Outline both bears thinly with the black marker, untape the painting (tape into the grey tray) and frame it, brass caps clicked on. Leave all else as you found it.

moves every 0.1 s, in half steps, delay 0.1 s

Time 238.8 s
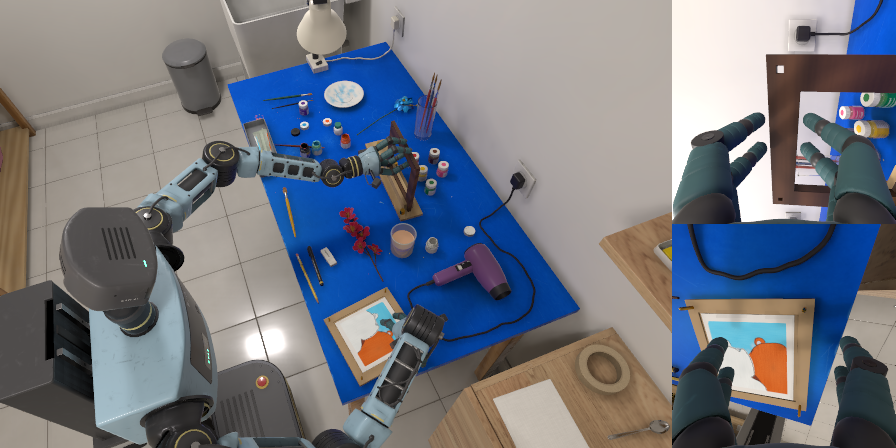C555 R527779352491598518545521413112t519434631i519566631m481567631r481434631e487736280 L537747480596500529500600500039t519528631i519472631m481473631r481527631e413719451

Lt500495500
Lt500495500i500506500m500505500r500495500
Lt500495500i500505500m500501500r500499500
Lt500495499i500508498m500508498r500492498
Lt500485494i500523490m500524490r500476490
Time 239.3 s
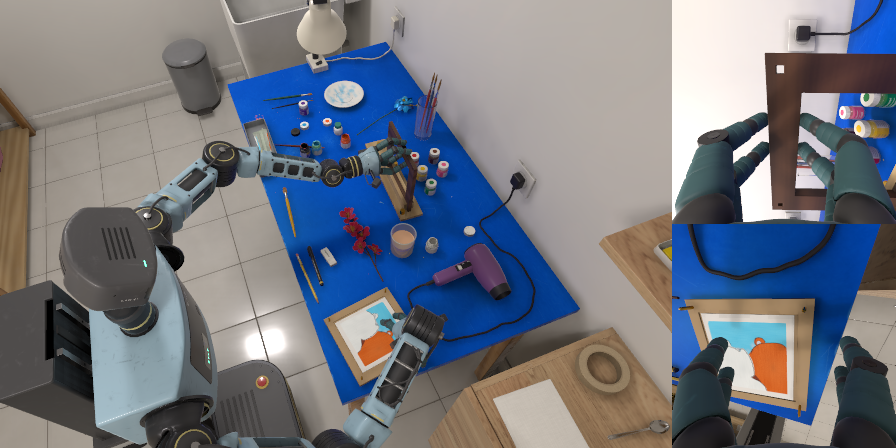C555 R527779352491598518545521413112t519434631i519566631m481567631r481434631e487736280 L537747480596500529500600500025t519520631i519479631m481479631r481521631e413719451

Lt500476488i500536480m500537480r500464480
Lt500474487i500539477m500539477r500461477
Lm500538478r500462478
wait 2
L498492496
L498484498
L498472498
L498462498e496478504
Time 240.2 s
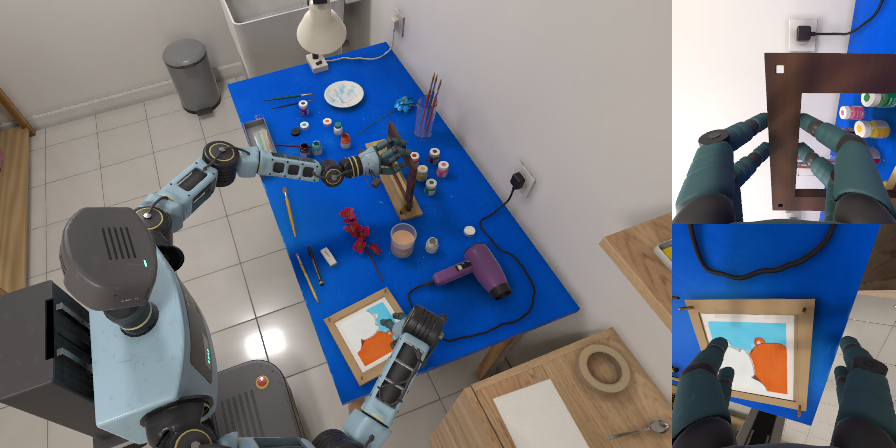C555 R527779352491598518545521413112t519434631i519566631m481567631r481434631e487736280 L537746480596500529500600500024t519520630i519480631m481480631r481520631e413718451

L498450496
L498446494
L498458496
L498474496
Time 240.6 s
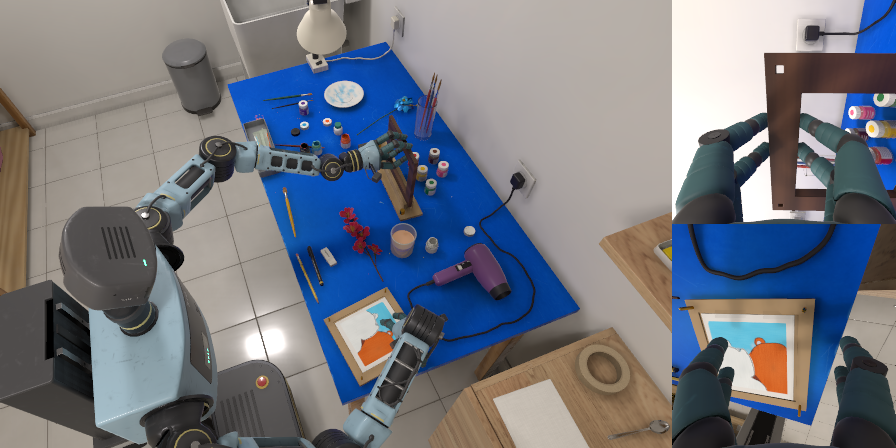C555 R527779352491598518545521413112t519434631i519566631m481567631r481434631e487736280 L537738480596500529500600500024t519520630i519480631m481480631r481520631e411714452

hold
hold
hold
hold
hold
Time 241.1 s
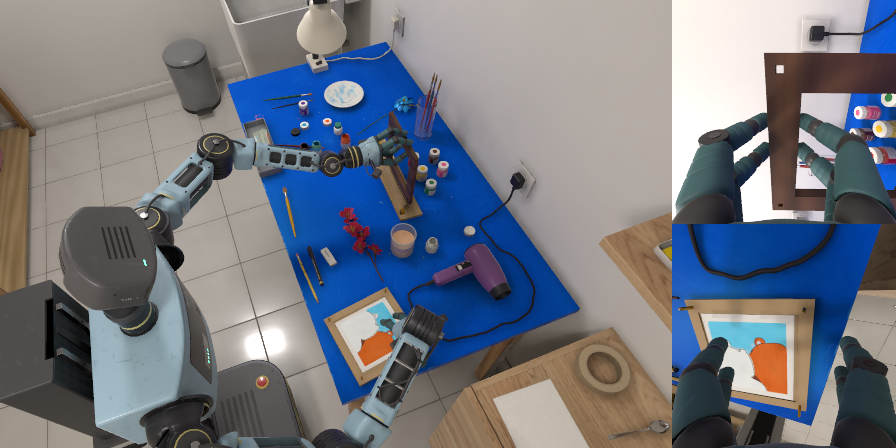C555 R527779352491598518545521413112t519434631i519566631m481567631r481434631e487736280 L537737480596500529500600500024t519520630i519480631m481480631r481520631e411714453

hold
L498486496494498504500
L496476490488496505500
L495462474480496509500
L490456456473494513500
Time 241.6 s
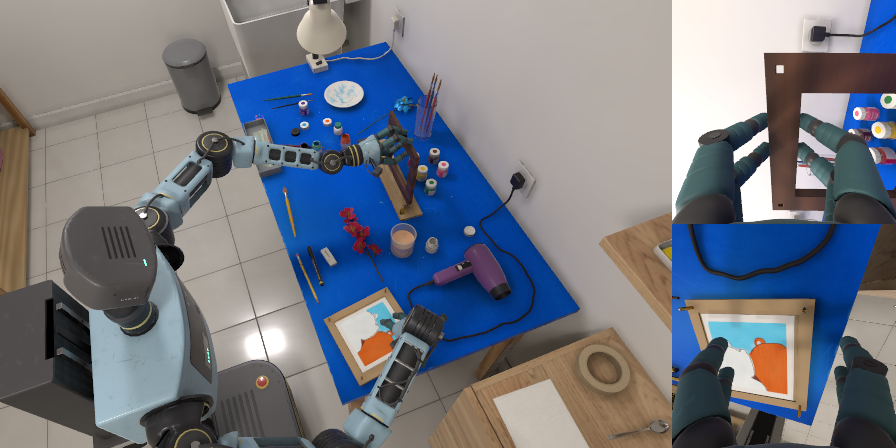C555 R527779352491598518545521413112t519434631i519566631m481567631r481434631e487736280 L537734479595504530498600494024t519520630i519480631m481480631r481520631e410710453

L485446429467494517500
L482442407463492520500e492408500
L477444393459492522500e496408494
L475450387459492524500e501414488
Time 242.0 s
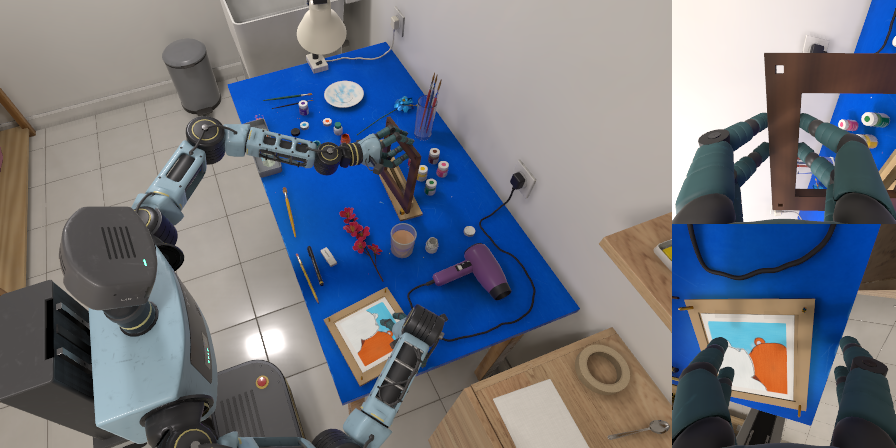C555 R527779352491598518545521413112t519434631i519566631m481567631r481434631e487736280 L534726466593519532489596474024t519520630i519480631m481480631r481520631e408697454

L475460385459492524500e507426484
L475470383459492522500e515438481
L475480385457490522500
L471486389457490522500
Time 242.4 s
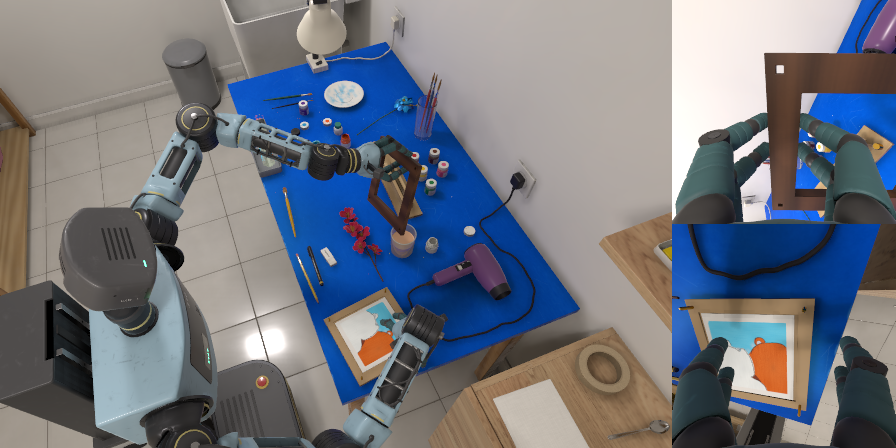C555 R527779352491598518545521413112t519434631i519566631m481567631r481434631e487736280 L530721447588538529479585452024t519520630i519480631m481480631r481520631e409686452

L465490396457490522500
L454494406457492522500
L442494419457492522500e490478496
L431496433457492522500e478484501
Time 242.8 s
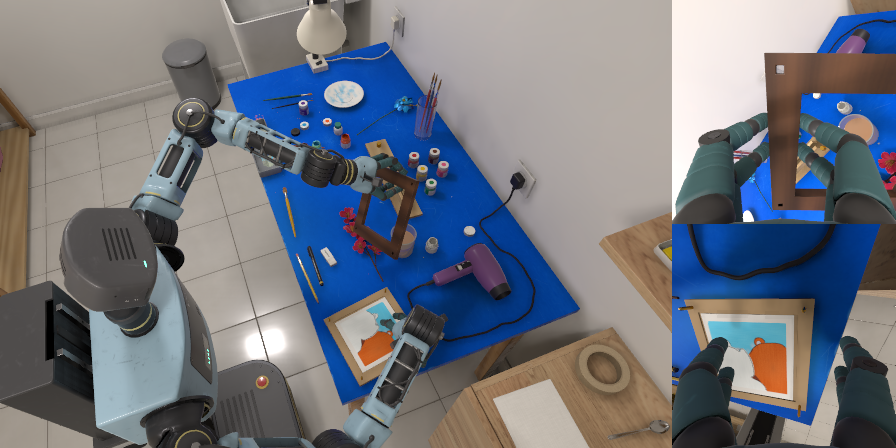C555 R527779352491598518545521413112t519434631i519566631m481567631r481434631e487736280 L523720432581555523473568432024t519520630i519480631m481480631r481520631e409682450

L420500442457490522500e468494509
L414508450457490522500e459504514
L410522456457490522500e457514516
L410536458457490522500e453520518
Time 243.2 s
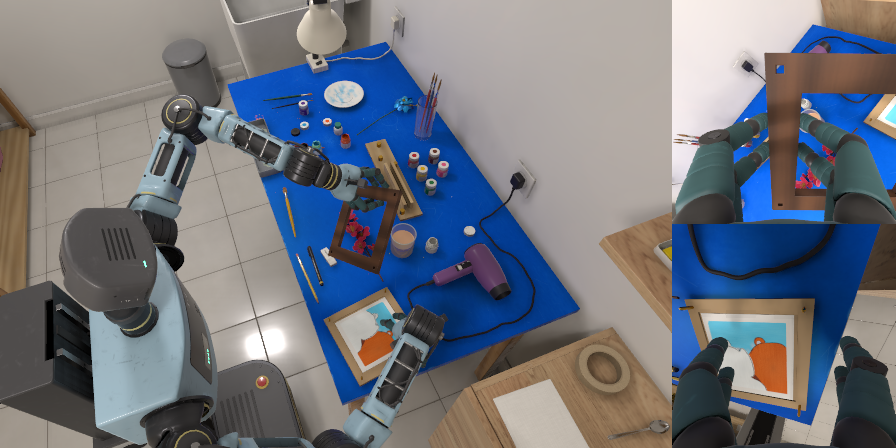C555 R527779352491598519545521413112t519434631i519566631m481567631r481434631e487736280 L510722423572568512469547417024t519520630i519480631m481480631r481520631e402682452

L408552458457490522500e453530518
L408564458457490522500e451534518
L410576460457490522500
L414582460459490520500
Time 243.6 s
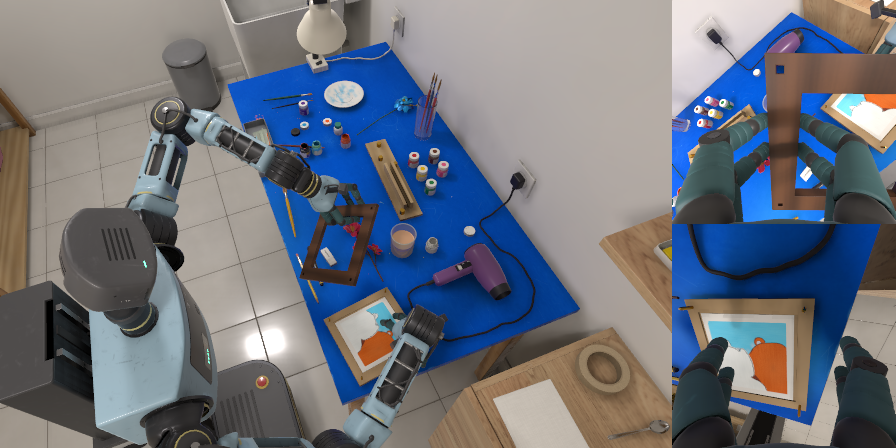C555 R527779352491598518545521413112t519434631i519566631m481567631r481434631e487736280 L494732416563577498470522407024t518520630i519480631m481480631r481520631e393687455

L422580464463490518500
L433570469469492517500
L455546480479496513500
L477524487488498507500
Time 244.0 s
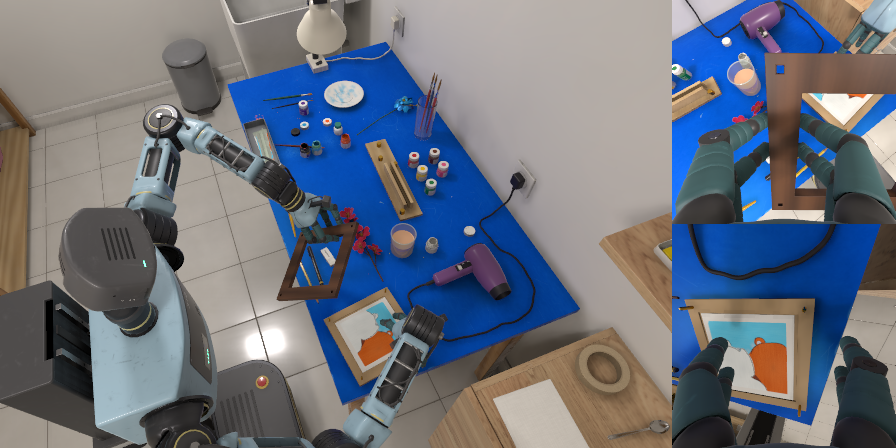C555 R527779352491598518545521413112t519434631i519566631m481567631r481434631e487736280 L483744410556581486473503404024t518520630i519480631m481479631r481520631e386694457

hold
L496500498
hold
hold
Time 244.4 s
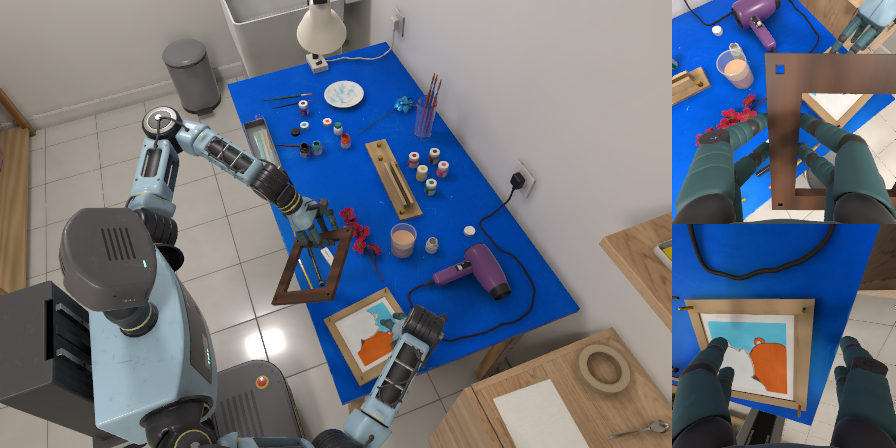C555 R527779352491598518545521413112t519434631i519566631m481567631r481434631e487736281 L482745410555582485473500404024t518520630i519480631m481479631r481520631e386695457

hold
hold
hold
L500500498
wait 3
R498498498
R498492498e500490502 L498490498e502490500
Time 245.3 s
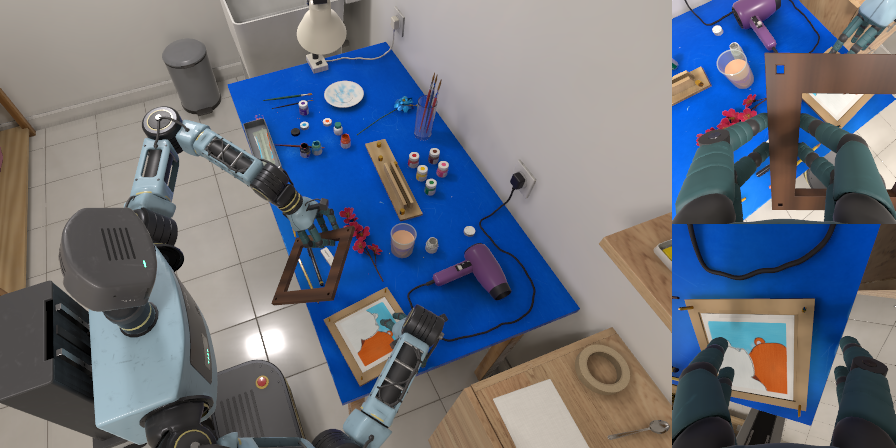C555 R527779352491598518545521413112t519434631i519566631m481567631r481434631e487736281 L482745410555582485473500404024t518520630i519480631m481479631r481520631e386695457

R498478498e500478502 L498478498e502478500
R498462498e500462502 L498460498e502460500
R498446498e502450504 L496446498e502448500
R498434498e502440504 L498432498e500442500
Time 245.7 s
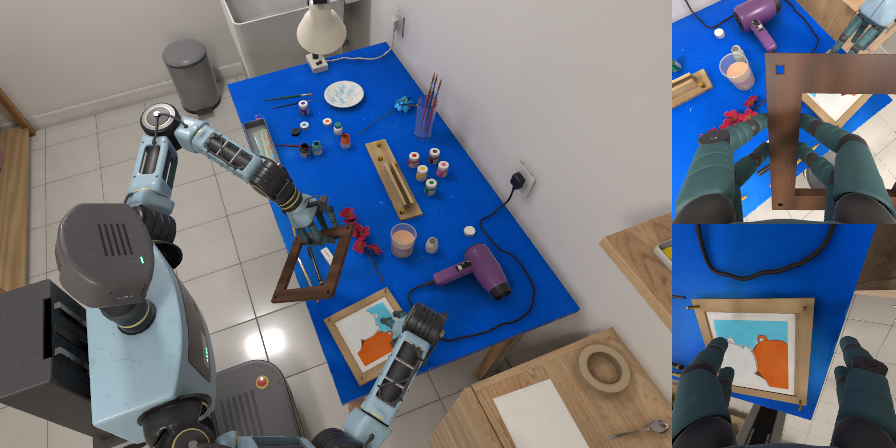C555 R527774352491598518545521413112t519434631i519566631m481567631r481434631e487731280 L482740410555582485473500404024t518520630i519480631m481479631r481520631e386690457

R498432498e502438504 L498430498e502440500
R498434498e502438504 L498432498e502440500
R498436498e502438502 L498436498e502440500
R498440498e502440502 L498440498e502440500
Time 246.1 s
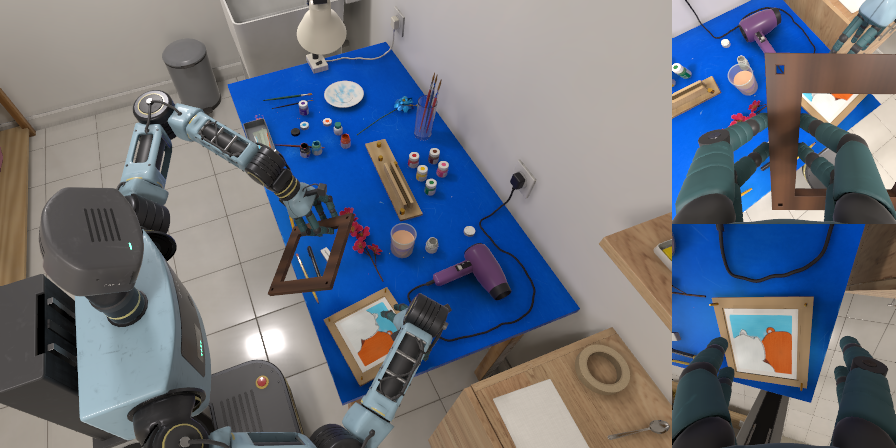C555 R527763352491598518545521413112t519434631i519566631m481567631r481434631e487721280 L482729410555582485473500404024t518520630i519480631m481479631r481520631e386680457

R498440498e502442504 L498440498e502442500
R498446498e500444504 L498444498e502442500
R498444498e500444504 L498444498e502442500
R498444498e500442504 L498444498e502442500
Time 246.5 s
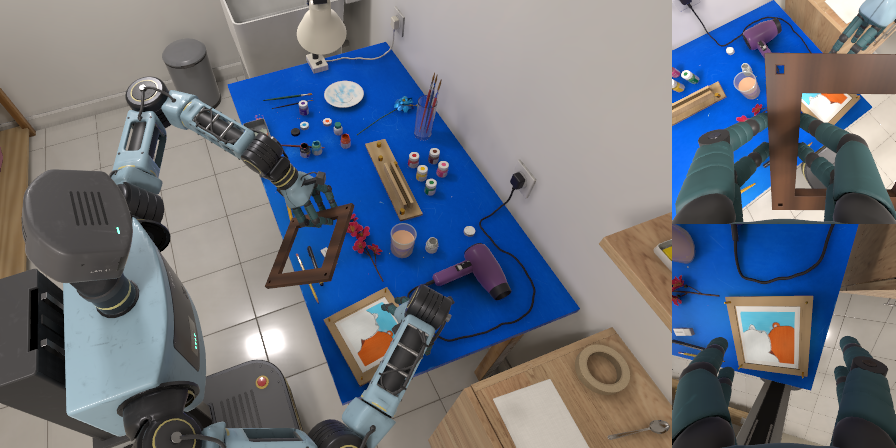C555 R527754352491598518545521413112t519434631i519566631m481567631r481434631e487712280 L482720410555582485473500404024t518520630i519480631m481479631r481520631e385670457

R498446498e500442504 L498444498e504442500
R498454498e498444504 L498452498e504444500
R498468498e500460502 L498468498e504458500
hold
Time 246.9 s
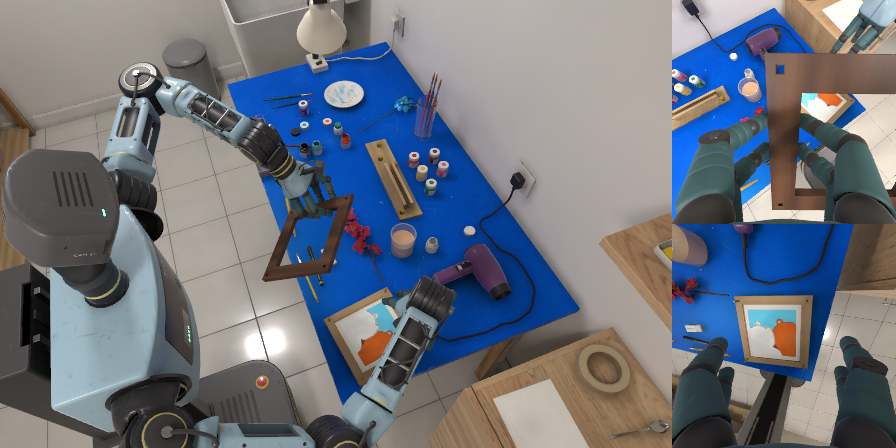C555 R527746352491598518545521413112t519434631i519566631m481567631r481434631e487703281 L482712410555582485473500404024t518520630i519480631m481479631r481520631e386662457

hold
hold
Lt500476489i500538477
hold
hold
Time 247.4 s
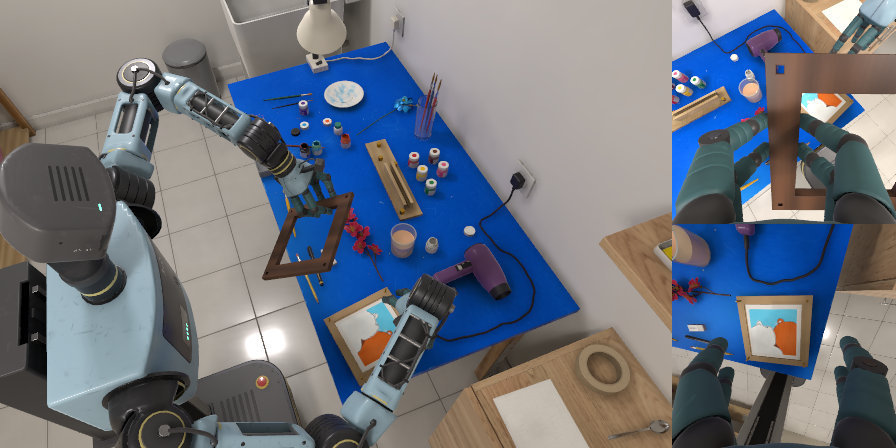C555 R527745352491598518545521413112t519434631i519566631m481567631r481434631e487702280 L482712410555582485473500404024t518520630i519480631m481480631r481520631e386661457

L493528470498490508500
L489558443497480518500
L486584419497472526500
L488592413497468528500
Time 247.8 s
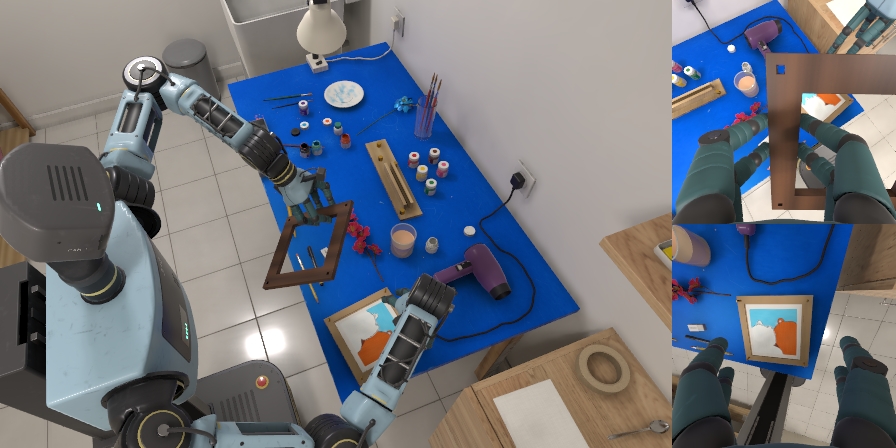C555 R527745352491598518545521413112t519434631i519566631m481567631r481434631e487702280 L481719404550586488482497402024t518520630i519480631m481480631r481520631e394658456

L490596413497468528500
L494600418497466528500e632516462
L499602422497466528500
L507604430495466528500
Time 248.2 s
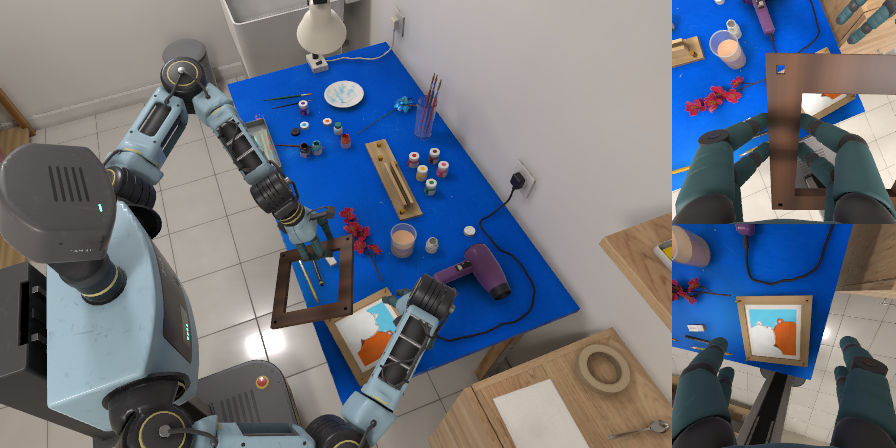C555 R527745352491598518545521413112t519434631i519566631m481567631r481434631e487702280 L480736391537593496501495400024t518520630i519480631m481480631r481520631e416659450

L523606443495466528500
L538606458495466528500
L557604477495468526500e583558434
L570598491497468526500
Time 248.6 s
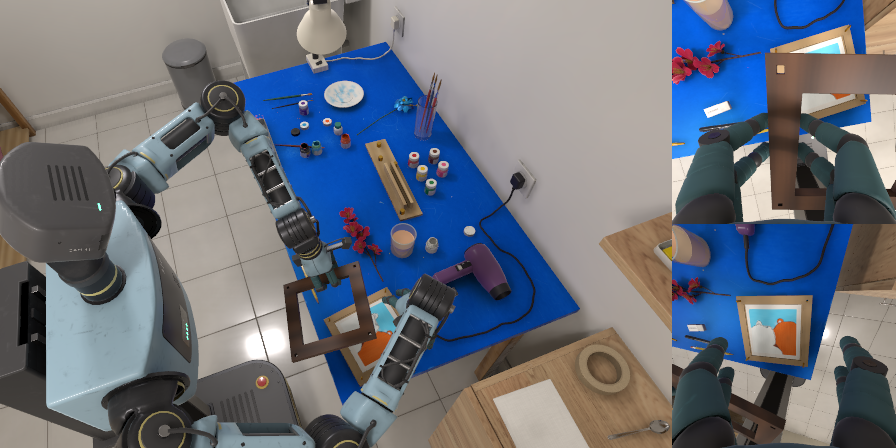C555 R527745352491598518545521413112t519434631i519566631m481567631r481434631e487702280 L485754383522598500521495402024t518520630i519480631m481480631r481520631e433668440

L580594502497468526500
L586588506497468524500
L580580508495470522500
L570574507495474518500
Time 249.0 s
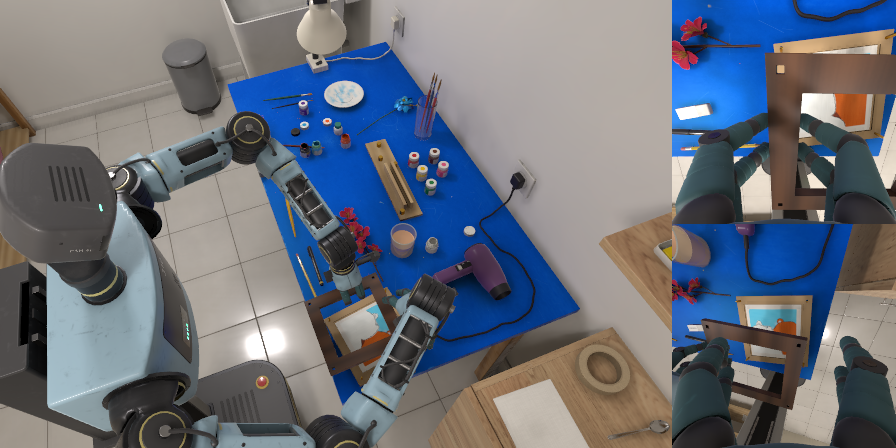C555 R527745352491598519545521413112t519434631i519566631m481567631r481434631e487702280 L498770383506600501539499408024t518520630i519480631m481480631r481520631e443679427

L548564506495482512500
L530556505498488506500
L514536505
L506516504500498500500
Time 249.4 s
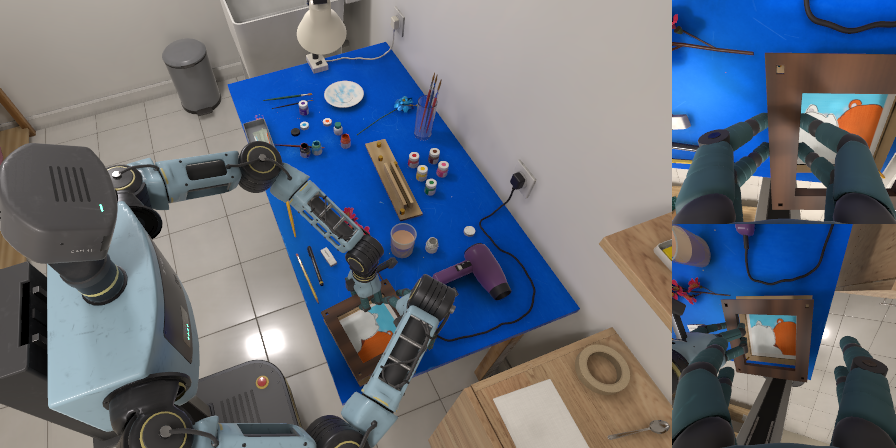C555 R527745352491598519545521413112t519434631i519566631m481567631r481434631e487702280 L505780383499600500547500412024t518520630i519480631m481480631r481520631e446688418

hold
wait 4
L498498502
hold
hold
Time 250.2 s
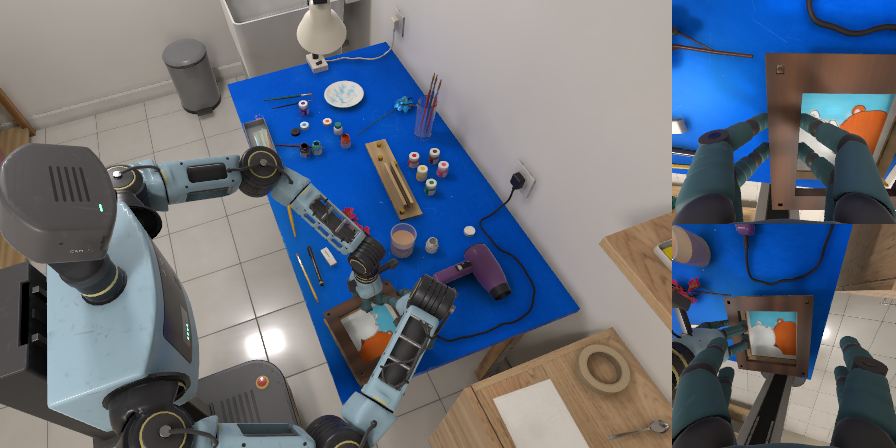C555 R527745352491598519545521413112t519434631i519566631m481567631r481434631e487702280 L505781384500600500547500412024t518520630i519480631m481480631r481520631e446689417

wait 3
L496498502
L496504502
L496508502498500500500
L496512500
L496512500
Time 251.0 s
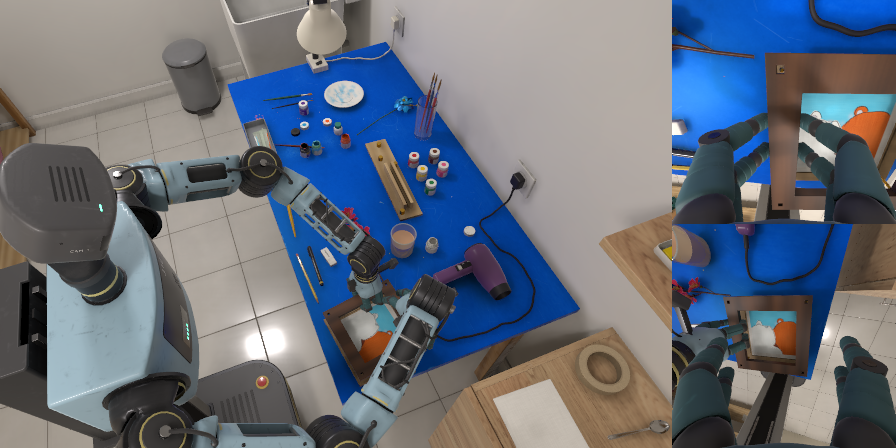C555 R527745352491598519545521413112t519434631i519566631m481567631r481434631e487702280 L505782384499600500547500412024t518520630i519480631m481480631r481520631e446690417

L496512500
L498512500
L498512500
L498514500
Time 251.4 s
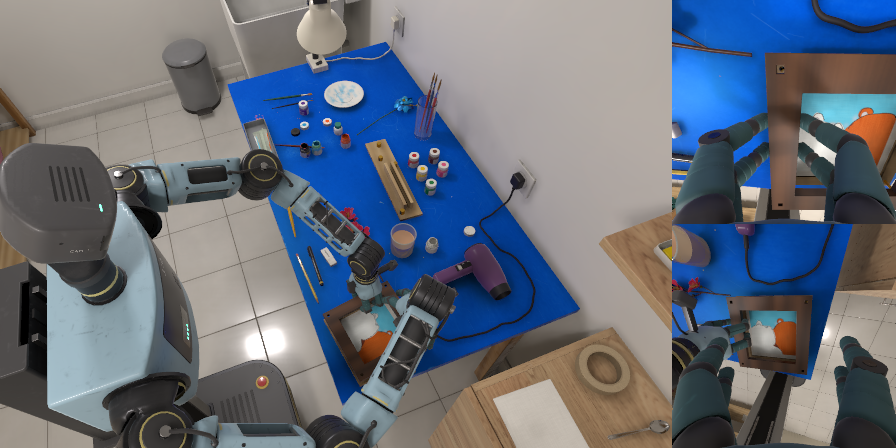C555 R527745352491598519545521413112t519434631i519566631m481567631r481434631e487702280 L505784384499600500547500412024t518520630i519480631m481480631r481520631e446691416

L496514502
L496514500
L496512500e505506488
L498512500
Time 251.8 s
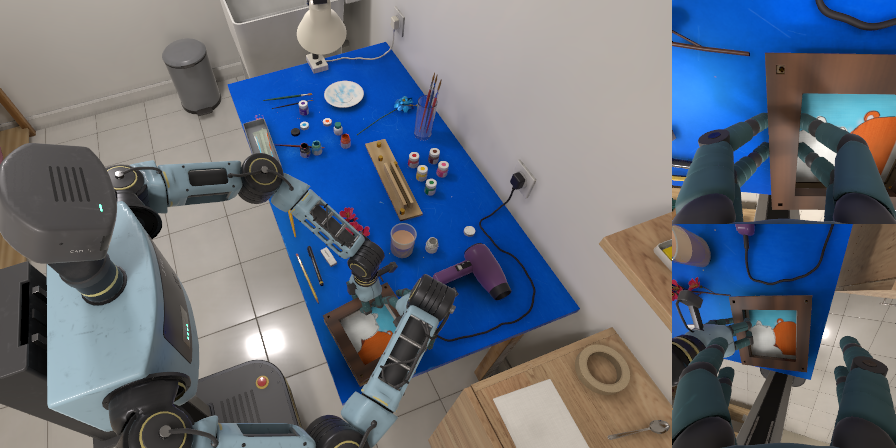C555 R527745352491598519545521413112t519434631i519566631m481567631r481434631e487702280 L505787384499600500547500412024t518520630i519480631m481480631r481520631e446693415

L498512500
L498512500
L498512500
L496514500
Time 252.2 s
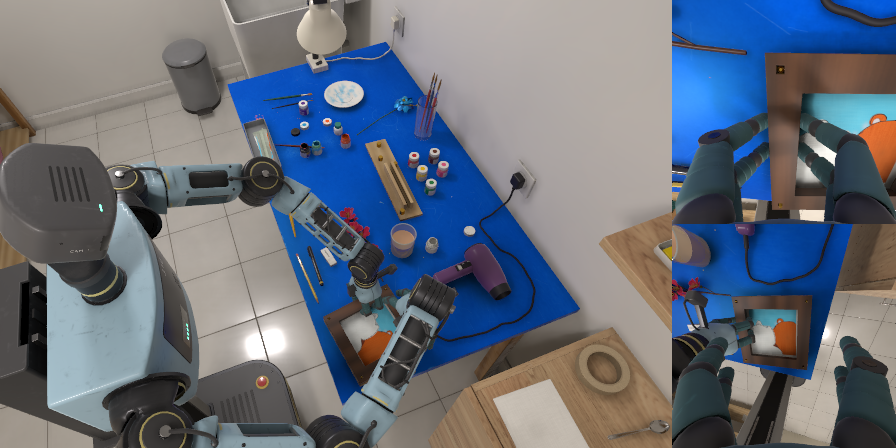C555 R527745352491598519545521413112t519434631i519566631m481567631r481434631e487702280 L505789384499600499547500412024t518520630i519480631m481480631r481520631e446694414

L498498500
hold
hold
hold
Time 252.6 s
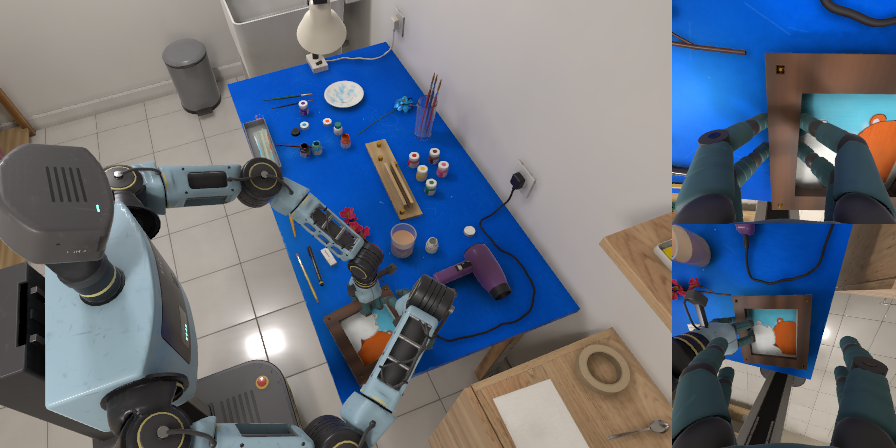C555 R527745352491598519545521413112t519434631i519566631m481567631r481434631e487702280 L505789384500600499547499412024t518520630i519480631m481479631r481520630e446694414

hold
hold
L496498500
Lt500482493i500531484m500531485r500470485
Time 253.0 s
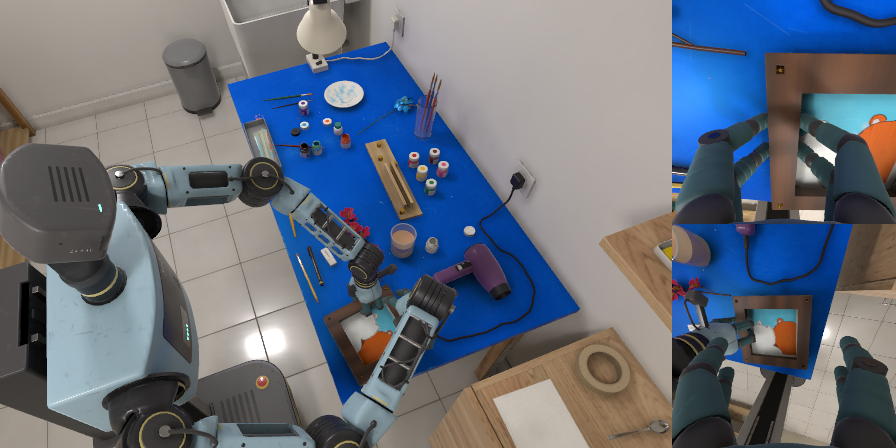C555 R527745352491598519545521413112t519434631i519566631m481567631r481434631e487702280 L505789384499600500547500412024t518520630i519480631m481479631r481520630e446694414

Lt500494498i500511496m500511496r500489496
Lt500501500i500499500m500499500r500501500
Lt500503500i500497500m500497500r500503500
Lt500504500i500495500m500495500r500504500
Lt500509500i500491500m500491500r500509500
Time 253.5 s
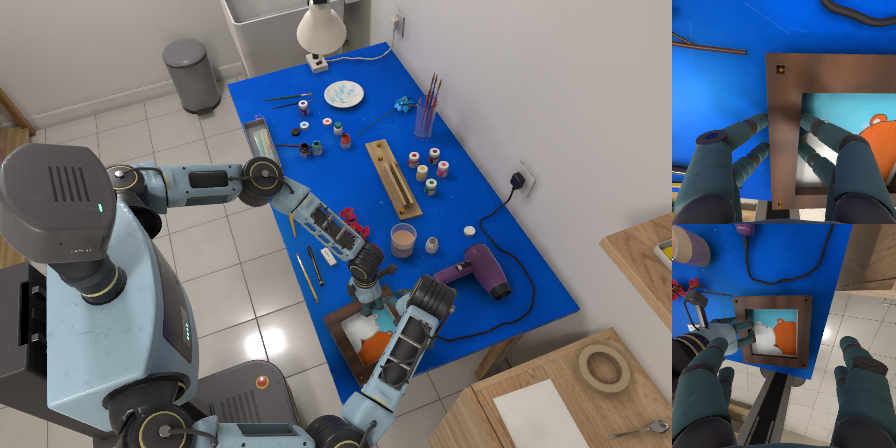C555 R527745352491598519545521413112t519434631i519566631m481567631r481434631e487702280 L505789384500600499547500412031t518523630i519476631m481476631r481523631e446694414

Li500492500r500509500
Li500495500m500495500r500506500
hold
hold
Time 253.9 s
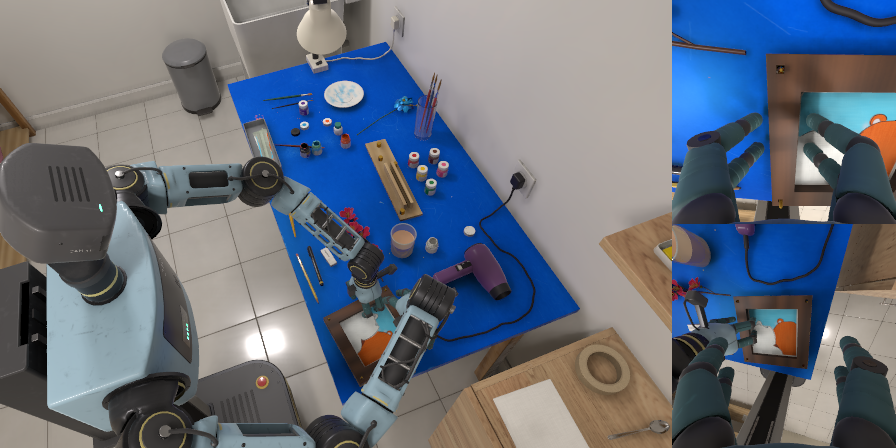C555 R527745352491598519545521413112t519434631i519566631m481567631r481434631e487702280 L505789384499600499547500412046t518531630i519469631m481469631r481531631e446694414

hold
L498490500
L498480500
L498458500
L498442500
L498450500
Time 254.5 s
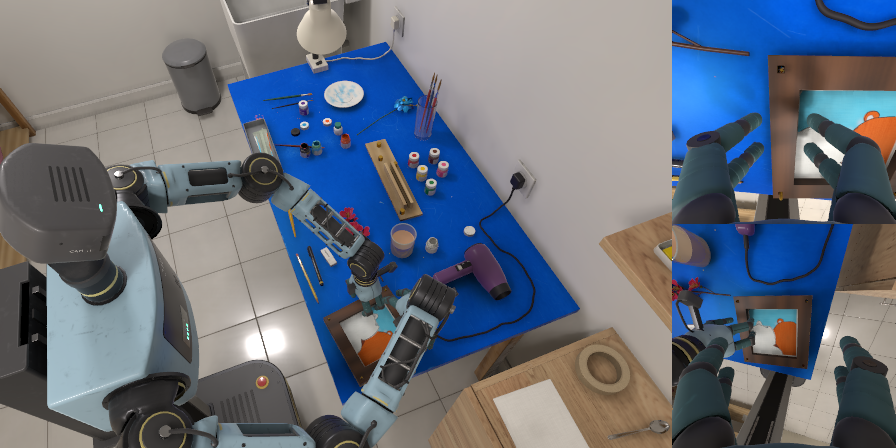C555 R527745352491598519545521413112t519434631i519566631m481567631r481434631e487702280 L505784384500600499547499412046t518531630i519469631m481469631r481531631e446690417

hold
L496490500500500502500
L498496500
hold
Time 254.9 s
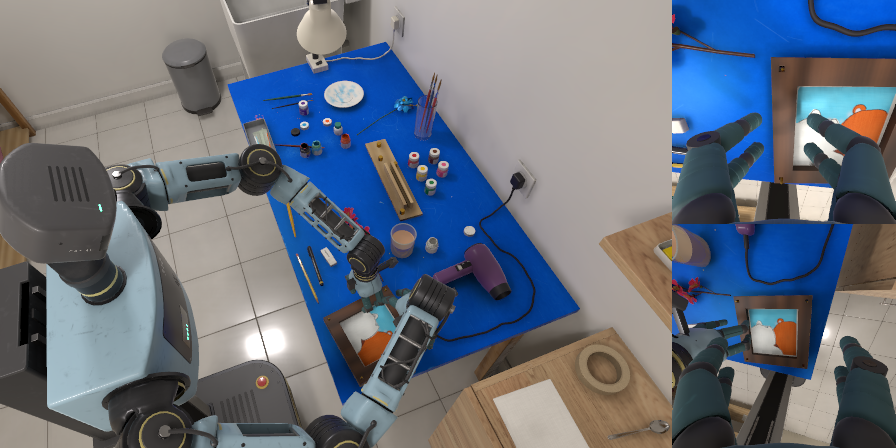C555 R527745352491598519545521413112t519434631i519566631m481567631r481434631e487702280 L505780384499600499547500412046t518531630i519469631m481469631r481531631e446689418

hold
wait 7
R491496472505496488500 L506484498500512492500t500490500i500505500m500505500r500496500
R485496443507492476500 L516470499501524486500
R480494419512488466500 L524458499501534480500t500496500r500496500
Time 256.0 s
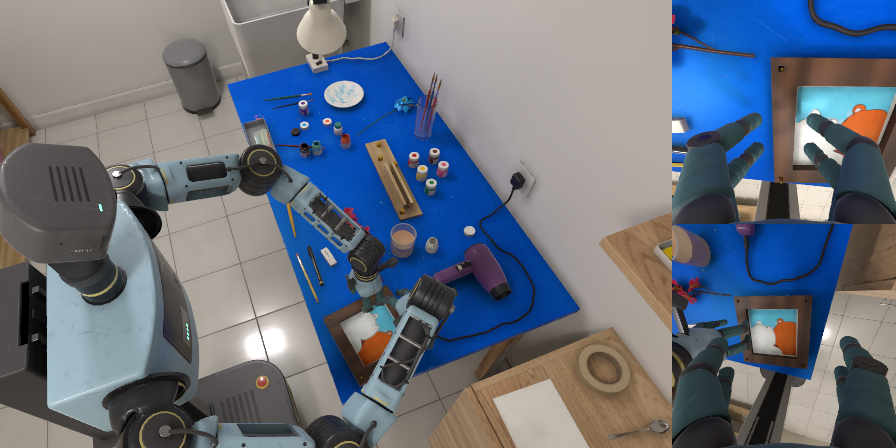C555 R527745350493598519546520414112t519434631i519566631m481567631r481434631e486704275 L506779384501600499544499410039t518527631i519471631m481471631r481529631e446687419

R476494411512486462500 L526454497501538480500t500497500i500505500m500505500r500496500e497470518
R478494411512486462500 L526452499499540480500i500505500m500504500r500496500e495470520
R478494411512486462500 L526454501499540480500m500504500r500496500e497472518
R478494413512486462500 L528454503499540478500t500500501i500501500m500501500r500499500
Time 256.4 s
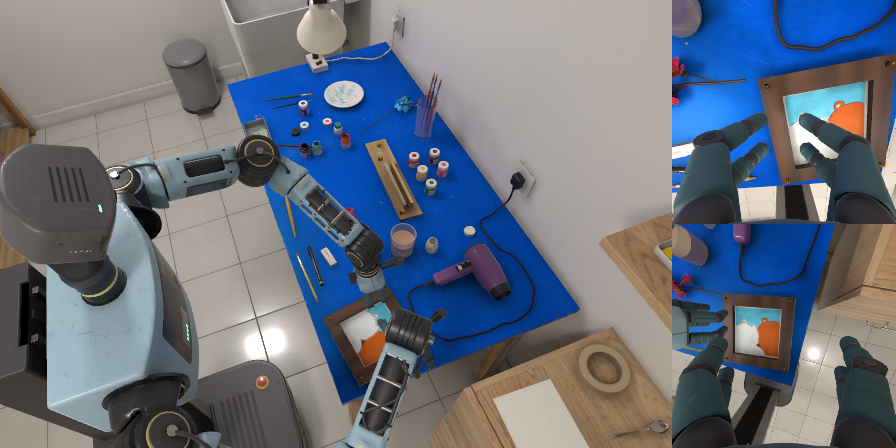C555 R524744336513596526556515419112t519434631i519566631m481567631r481434631e479706253 L510772384512599498524496403029t518522631i519477631m481476631r481525631e445682422

R478494413510486462500 L528454501499538478500t500494498i500510497m500511497r500489497
R478494415510486464500 L528454501499538478500t500500501i500501500m500501500r500498500
R478494417510486464500 L526454501501538480500t500493498i500510497m500510497r500490497
R479496425509488468500 L528454501501538478500t500503501i500496501m500496501r500503501
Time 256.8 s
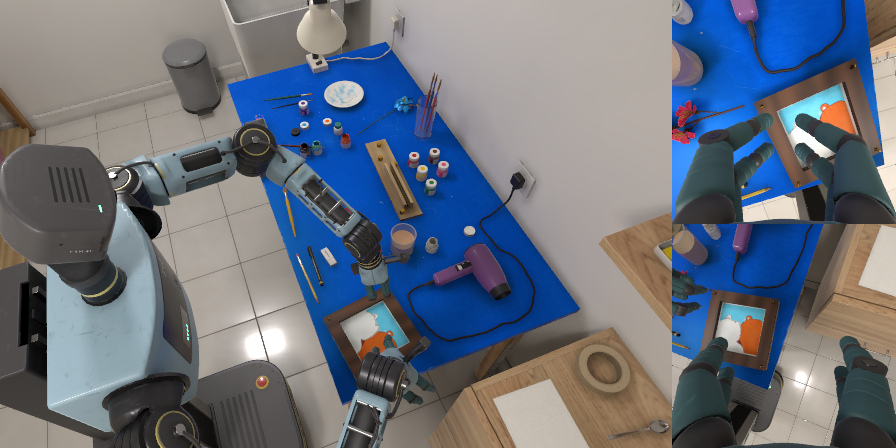C555 R522743321530589534565507424112t519434631i519566631m481567631r481434631e468700233 L516764384523597494501494400022t518519631i519482630m481482630r481519630e444679426

R483496437509488472500 L526454501499538478500
R488496459505492482500 L528454503499538478500m500495502
R491498480 L528454503499540480500i500497501r500502501
L528456503501538480500
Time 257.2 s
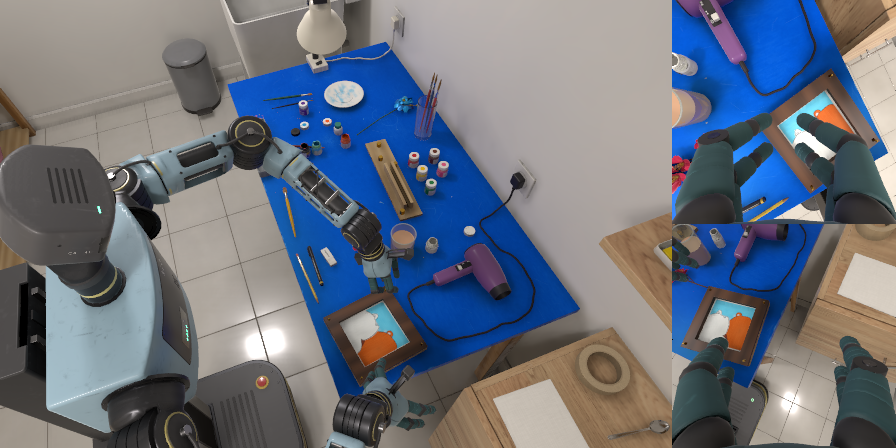C555 R519743312541582540570500428112t519434631i519566631m481566631r481434631e461690222 L521757384533594488478495403026t518521631i519479630m481479631r481521630e442677429

L526458503499538480500
L524462501499534482500e496492508
R498498500 L520466503499528484500
L512476501501518488500
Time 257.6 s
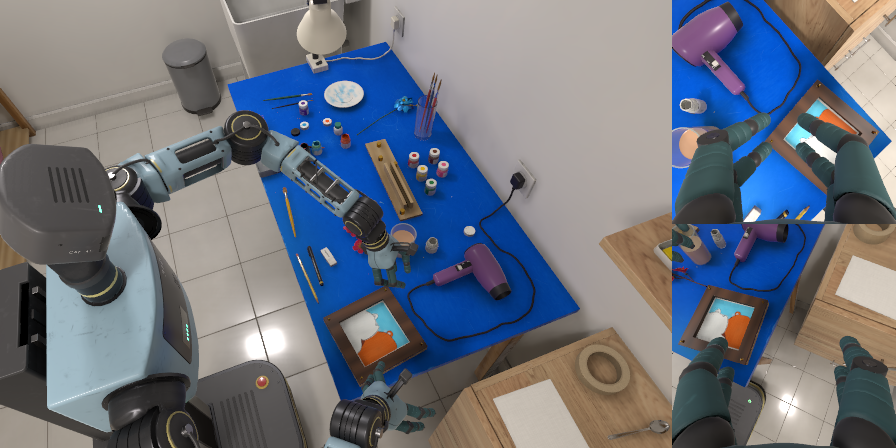C555 R519743311541582540570500429112t519434631i519566631m481567631r481434631e461690222 L526750384539590480458498409027t518521631i519478631m481479631r481521631e441675431

hold
hold
L498498502
hold
